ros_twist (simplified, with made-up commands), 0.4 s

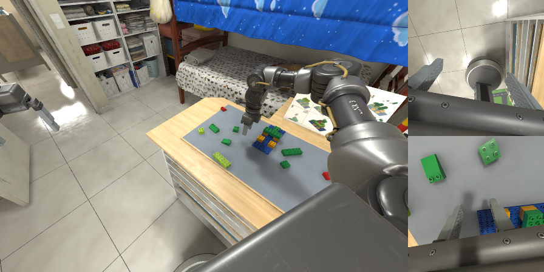R 554 -493 92, 0 0 -100, 46 -89 0, 47. L 592 259 360, 0 0 -100, 0 -100 0, 110. Base. Head -26 46. Camera 123 -36 652, 63 -30 -72, -44 -90 0

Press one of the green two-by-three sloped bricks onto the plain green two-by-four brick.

right_twist: {linear: {x: 0.051, y: 0.178, z: -0.043}, angular: {x: 0.01, y: -0.01, z: 0.10}}
right_gripper: {position: 0.047}
left_twist: {linear: {x: 0.000, y: 0.000, z: 0.000}, angular: {x: 0.00, y: 0.00, z: 0.00}}
left_gripper: {position: 0.110}
cmd_vel: {linear: {x: 0.000, y: 0.000}, angular: {z: 0.000}}
head: {pan: 0.00, tilt: 0.00}
